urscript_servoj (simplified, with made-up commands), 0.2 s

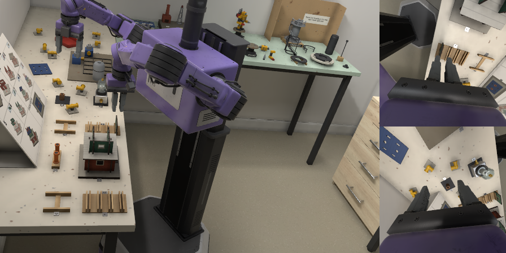R joints 120 117 86 136 -15 -157 47, 270 -438 177, 0 0 -100, -67 74 0, 70. L joints 121 0 79 116 -42 -81 20, 246 -91 114, 1 0 -100, 93 -37 0, 15. Torso joints 675. Base. Camera 949 954 863, -61 -59 -53, -76 62 19
right: servoj([2.1019, 2.0399, 1.5037, 2.3674, -0.2549, -2.7352, 0.8144])
right: rq_move(65)
left: servoj([2.1203, -0.0068, 1.3833, 2.0287, -0.7317, -1.4072, 0.3497])
left: rq_move(214)
set_torso([0.675])
set_base([0.000, 0.000, 0.0000])

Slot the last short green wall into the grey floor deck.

right: servoj([2.1015, 2.0386, 1.5040, 2.3668, -0.2544, -2.7348, 0.8148])
left: servoj([2.0687, -0.0627, 1.3597, 2.0212, -0.8131, -1.3694, 0.2963])
set_base([0.000, 0.000, 0.0002])
